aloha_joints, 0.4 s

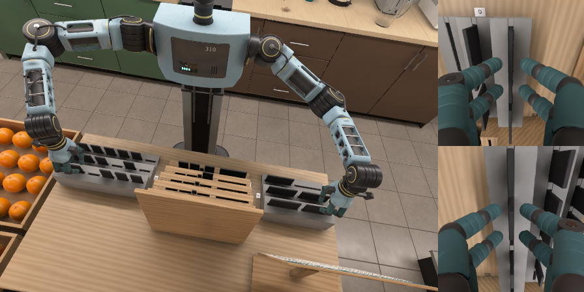R joints 102 75 -118 99 91 -73 -153, 448 -407 950, 0 0 -100, -100 7 0, 19, tips 19 -18 131, 19 18 131, -19 18 131, -19 -18 131. L joints 50 59 -37 68 -115 98 -6, 508 498 976, 0 1 -100, 100 -7 0, 19, tips 19 18 131, 19 -17 131, -19 -17 131, -19 18 131. Torso joints 762. Base. Camera 858 76 1754, -58 3 -82, -8 99 9
[0.872, 1.032, -0.649, 1.193, -2.001, 1.706, -0.097, 0.17, 0.019, 0.018, 0.131, 0.019, -0.017, 0.131, -0.019, -0.017, 0.131, -0.019, 0.018, 0.131, 1.788, 1.313, -2.065, 1.726, 1.582, -1.276, -2.676, 0.17, 0.019, -0.018, 0.131, 0.019, 0.018, 0.131, -0.019, 0.018, 0.131, -0.019, -0.018, 0.131, 0.762, 0.000, 0.000, 0.000]

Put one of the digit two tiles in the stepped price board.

[0.872, 1.032, -0.649, 1.193, -2.001, 1.706, -0.097, 0.17, 0.019, 0.018, 0.131, 0.019, -0.018, 0.131, -0.019, -0.018, 0.131, -0.019, 0.018, 0.130, 1.779, 1.301, -2.067, 1.716, 1.587, -1.274, -2.684, 0.06, 0.019, -0.011, 0.131, 0.019, 0.010, 0.131, -0.019, 0.012, 0.131, -0.019, -0.012, 0.131, 0.762, 0.000, 0.000, 0.000]
